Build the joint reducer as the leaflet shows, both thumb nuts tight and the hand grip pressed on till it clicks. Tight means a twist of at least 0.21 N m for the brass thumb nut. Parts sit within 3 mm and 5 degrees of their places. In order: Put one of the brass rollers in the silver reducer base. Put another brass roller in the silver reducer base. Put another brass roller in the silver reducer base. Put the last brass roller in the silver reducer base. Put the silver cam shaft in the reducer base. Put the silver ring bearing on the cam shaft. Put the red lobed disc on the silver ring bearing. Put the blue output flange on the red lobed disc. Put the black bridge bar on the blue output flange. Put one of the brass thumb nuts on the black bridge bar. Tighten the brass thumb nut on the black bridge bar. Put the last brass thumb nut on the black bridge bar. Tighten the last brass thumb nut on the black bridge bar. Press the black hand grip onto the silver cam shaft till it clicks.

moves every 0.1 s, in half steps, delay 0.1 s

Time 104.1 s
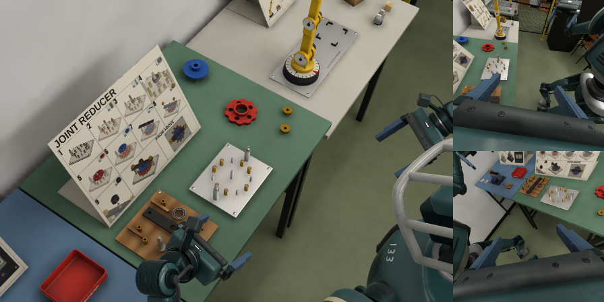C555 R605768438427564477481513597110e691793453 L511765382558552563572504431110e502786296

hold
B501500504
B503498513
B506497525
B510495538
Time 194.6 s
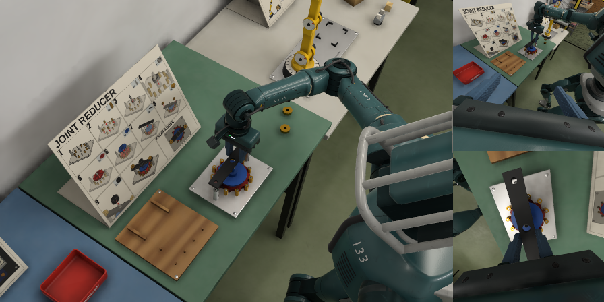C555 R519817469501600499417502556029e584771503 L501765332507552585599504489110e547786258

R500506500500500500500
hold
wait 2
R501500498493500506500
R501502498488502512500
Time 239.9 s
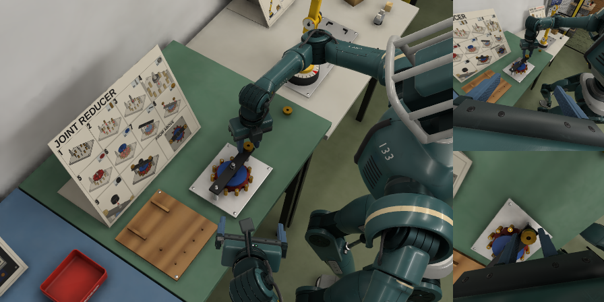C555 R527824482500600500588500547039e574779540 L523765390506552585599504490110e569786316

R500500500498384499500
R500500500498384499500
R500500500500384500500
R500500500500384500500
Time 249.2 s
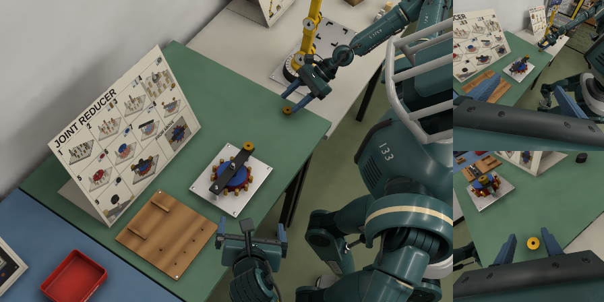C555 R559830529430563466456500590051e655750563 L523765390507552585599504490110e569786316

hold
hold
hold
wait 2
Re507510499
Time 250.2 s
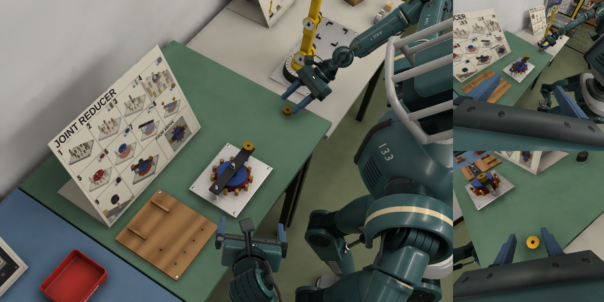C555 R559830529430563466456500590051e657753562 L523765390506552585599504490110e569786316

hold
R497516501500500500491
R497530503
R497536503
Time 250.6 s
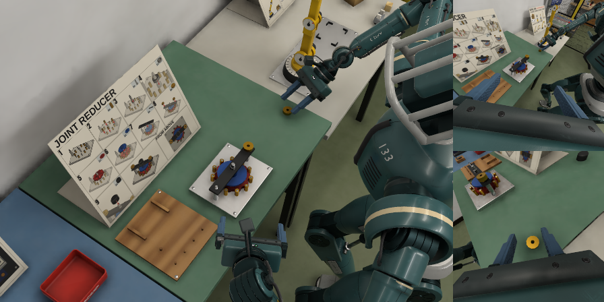C555 R559832529430563466456500590047e656754562 L523765390506552585599504490110e569786316

R498536504
R501524503
R500510500
hold
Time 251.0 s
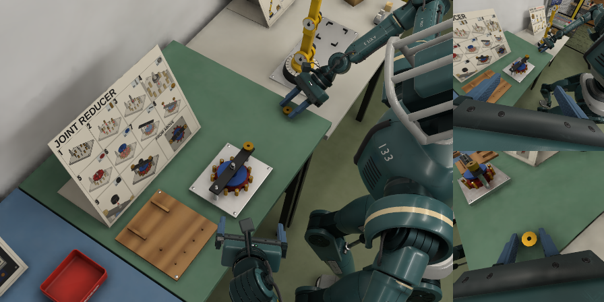C555 R558839529430563466456500590042e653757563 L523765390506552585599504490110e569786316

hold
R502500501500500500460
R500500500500500500460
R500500500500500500460
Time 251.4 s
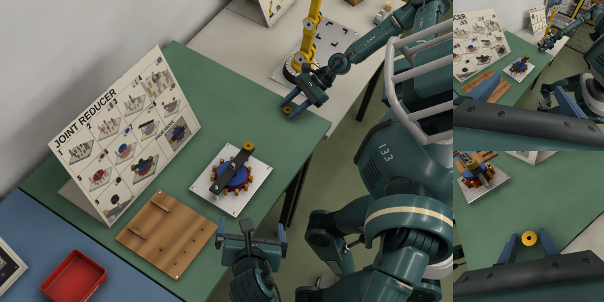C555 R558839529430563466456500590038e653758563 L523765390507552585599504490110e569786316

R500500500500500500467
hold
hold
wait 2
R498476499
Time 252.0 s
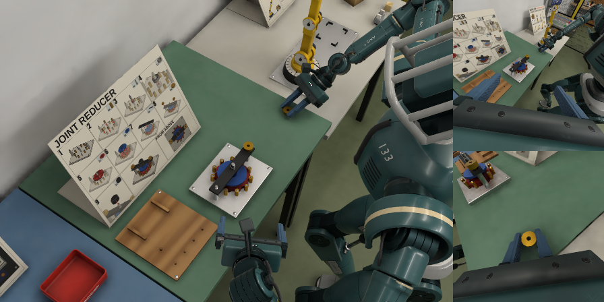C555 R558839529430563466456500590028e653758563 L523765390507552585599504490110e569786316

R496450494500498500500
R489434480e512474497
R477428468500496500500
R465438452500496500500
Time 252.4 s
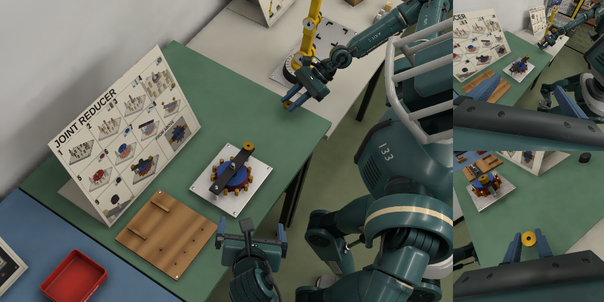C555 R557828527431563465454499589028e655753563 L523765390507552585599504490110e569786316

R457452435500496500500
R447466426500496500500
R443478420499494502500
R443484416499494502500
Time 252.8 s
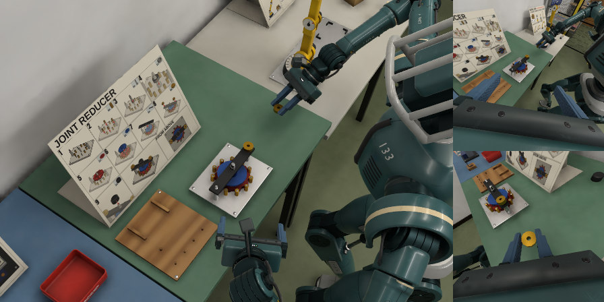C555 R546818512433563462450499587028e647755565 L523765390506552585599504490110e569786316

R443486416500496500500
R443488416500496500500
R443490416500496500500
R443490416500496500500e388524481
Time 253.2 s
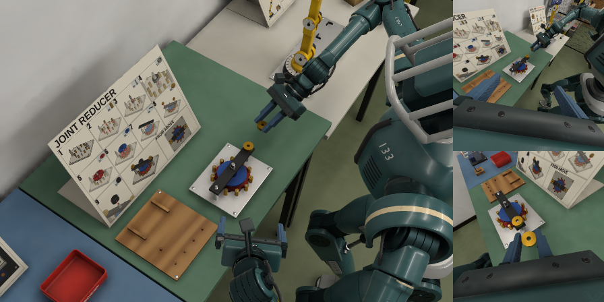C555 R534815493434563459447499585028e624761567 L523765390506552585599504490110e569786316

R443488416499494502500
R443488416499494502500
R445488417500494500500
R445488417500494500500e404510449
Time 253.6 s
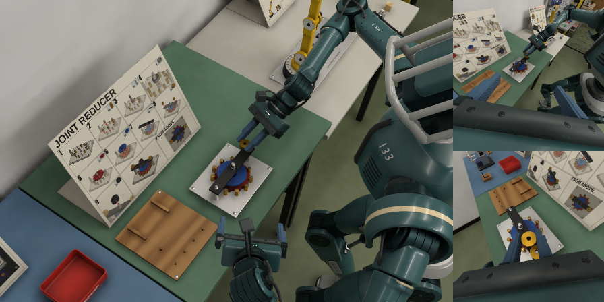C555 R521813474436563456443499582028e600767561 L523765390506552585599504490110e569786316

R445490417500496500500e409502444
R446494419500496500500
R450500425500494500500
R461514441
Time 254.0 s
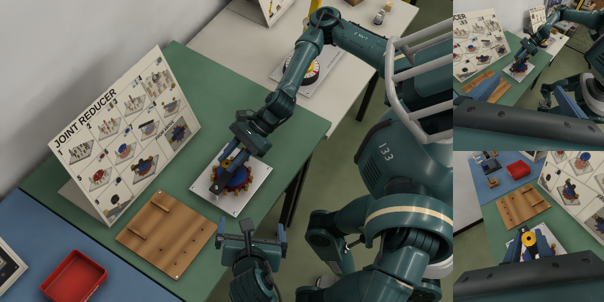C555 R509811456438563454440500580028e580768549 L523765390506552585599504490110e569786316

R475528458499498502500
R486536478499498502500
R494534493
R500520500e499504497
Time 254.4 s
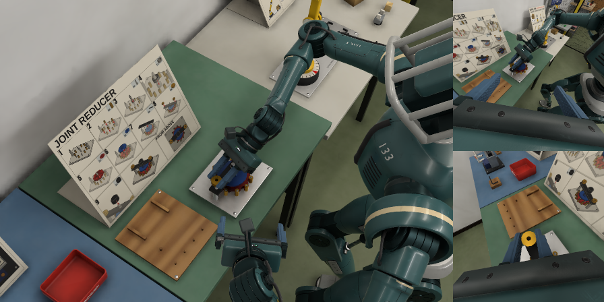C555 R503817448439563452438499579028e572773540 L523765390506552585599504490110e569786316

R502508501e500498500
hold
hold
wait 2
R501500498
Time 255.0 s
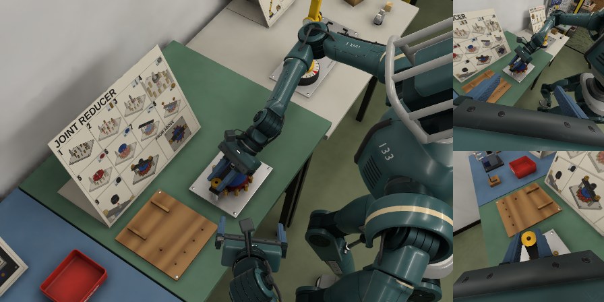C555 R503819448439563452438499579028e572774539 L523765390507552585599504490110e569786316

R502502496
hold
R500502500
R500502500
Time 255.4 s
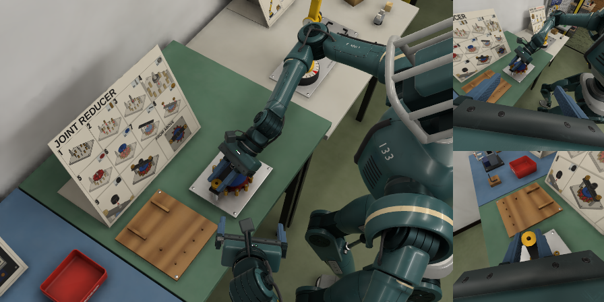C555 R503820448439563452438499579028e572774539 L523765390507552585599504490110e569786316

R500504500
hold
R500502500
R500502500
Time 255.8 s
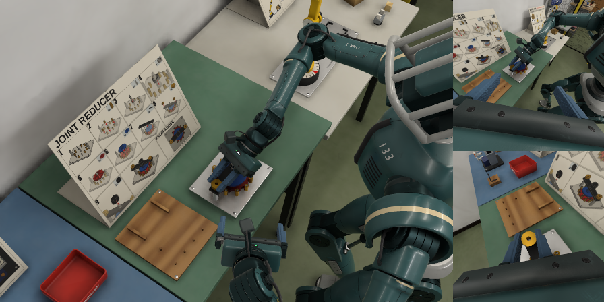C555 R503820448439563452438499579028e572775539 L523765390507552585599504490110e569786316

R500502500
hold
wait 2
R500504500
R500506500
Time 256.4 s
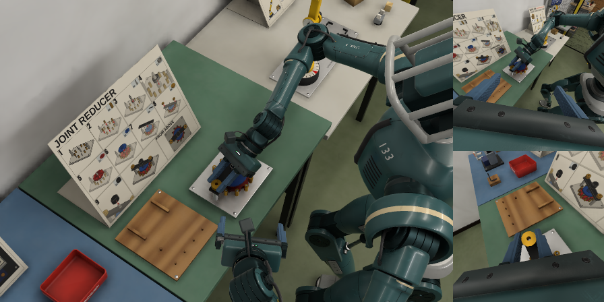C555 R503821448439563452438499579028e572775539 L523765390507552585599504490110e569786316

R500500500
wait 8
R498502499
hold
R499502497
hold
hold
R501502498
R503502499
hold
R502502501
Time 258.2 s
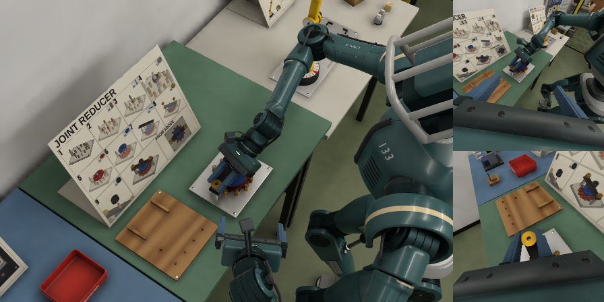C555 R503821448439563452439500579028e572775539 L523765390507552585599504490110e569786316

hold
R500502500
hold
R501502498
hold
hold
R501504498
R501506498
R501508498
R501512498
R500500500
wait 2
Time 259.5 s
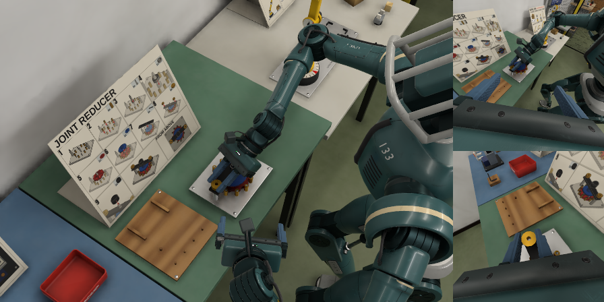C555 R503821448439563452438500579028e572776539 L523765390506552585599504490110e569786316

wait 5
R498502499
hold
R498504499
R499504497
R500502496
hold
R502502496
R503502497
R503502499
R502502501
R501502503
R499502502
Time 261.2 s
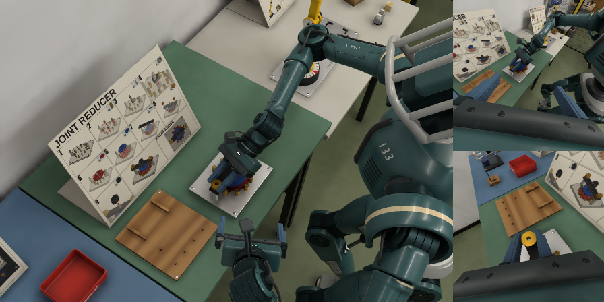C555 R503821448438563452439500579028e572776539 L523765390507552585599504490110e569786316

R497502501
R496504500
R496502498
R497502497
R498502495
R501502494
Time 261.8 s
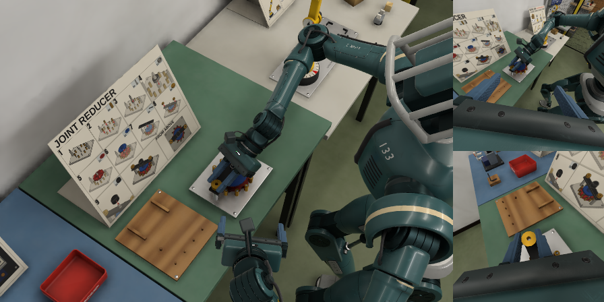C555 R503821448439563452438500579028e572776539 L523765390506552585599504490110e569786316

R504502495
R505502498
R504502500
R503502499
R501502498
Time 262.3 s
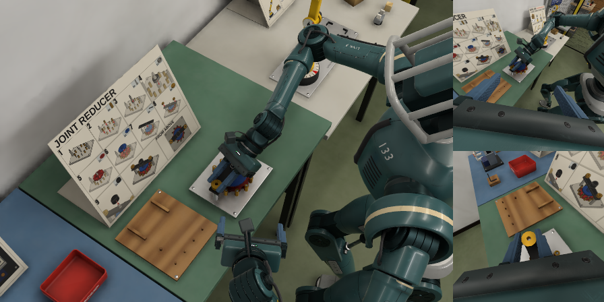C555 R503821448438563452439500579028e573776539 L523765390507552585599504490110e569786316

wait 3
R501506498
R501508498
R501510498
R500500500500500500500
hold
hold
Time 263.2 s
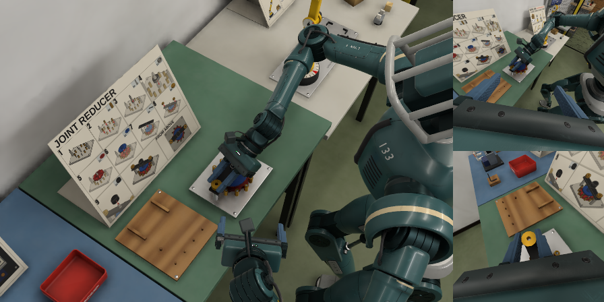C555 R503821448438563452439500579028e573776539 L523765390506552585599504490110e569786316

hold
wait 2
R500500500500500500514
hold
hold
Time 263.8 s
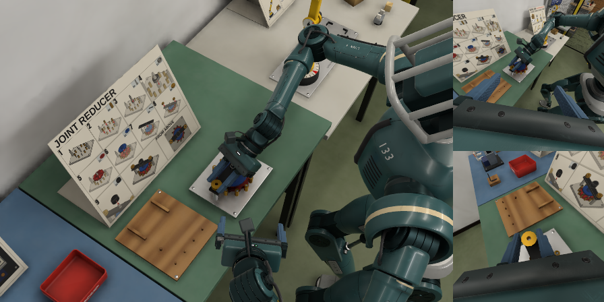C555 R503821448439563452439500579036e573776539 L523765390507552585599504490110e569786316

hold
R500500500501500498500
R500502500510500487500
R501502503521500472500
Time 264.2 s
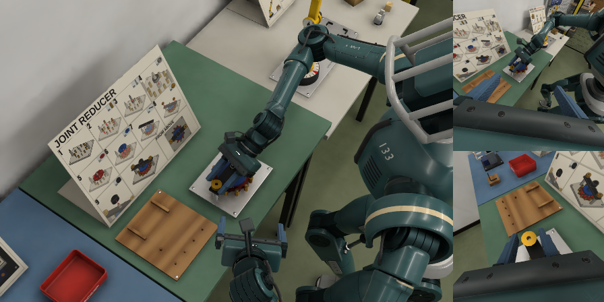C555 R504821448440565453439500579042e572776539 L523765390507552585599504490110e569786316

R501502503529500465500
R503502503530500463500
R503504503530500463500
R503504503530500463500
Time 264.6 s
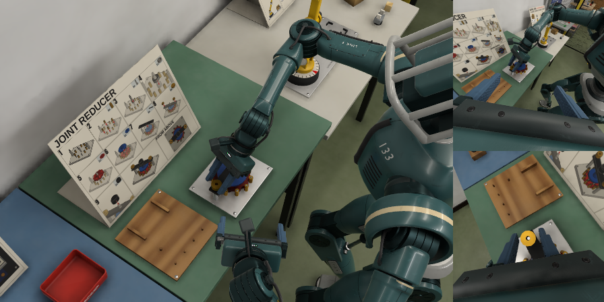C555 R504822448460586468439500579042e564765531 L523765390506552585599504490110e569786316

R504506502530500463500
R503508503530500463500
R503508503529500465500
R505508504528498466500
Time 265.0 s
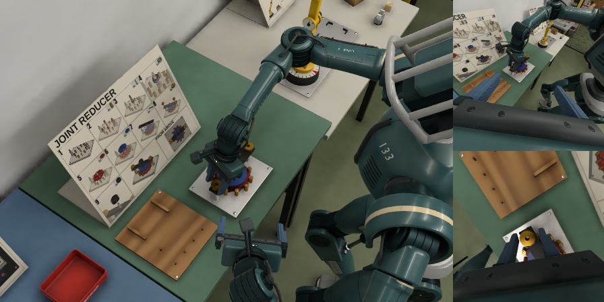C555 R504823449486598489439501579042e556759517 L523765390506552585599504490110e569786316

R504506502522462479500
R502502501510414491500
R500500500502390496500
R500500500498386499500
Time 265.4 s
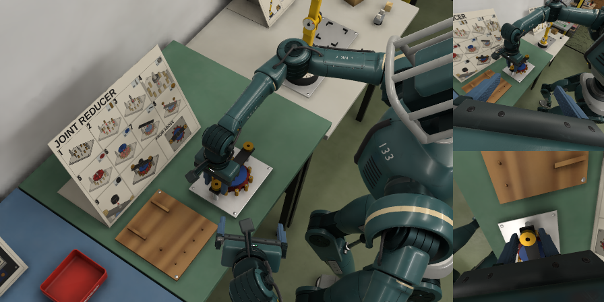C555 R505824449501600501412500547042e552759506 L523765390506552585599504490110e569786316

R500500500498384499500
R499500502500384500500
R500500500500384500500
R500500500498384499500
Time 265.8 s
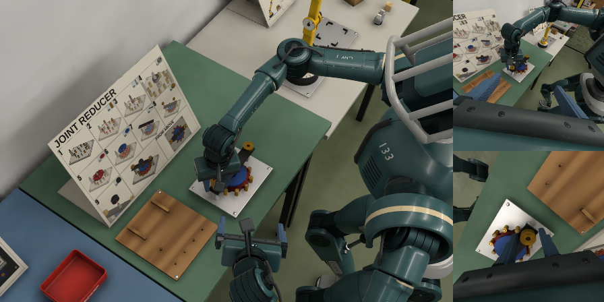C555 R505824449500600501408500462042e552759506 L523765390506552585599504490110e569786316

R498500499499386497500
R500500500501386498500
R500500500500384500500
R499500502498384499500
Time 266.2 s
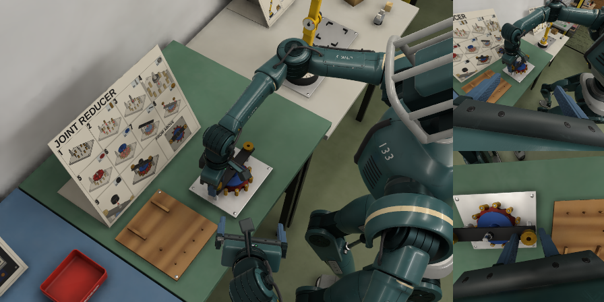C555 R505824449500600501470500404042e552759506 L523765390507552585599504490110e569786316

R500500500499384497500
R501500498501388498500
R501500498500424500500
R500500500500470500500
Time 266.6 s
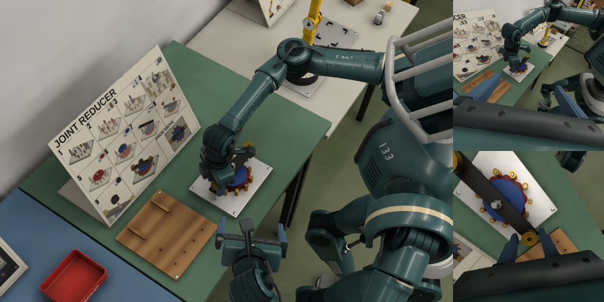C555 R505824449500600500551500414042e553759506 L523765390507552585599504490110e569786316

hold
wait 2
R501500498
R502500496500508500482
R501500498500548500500
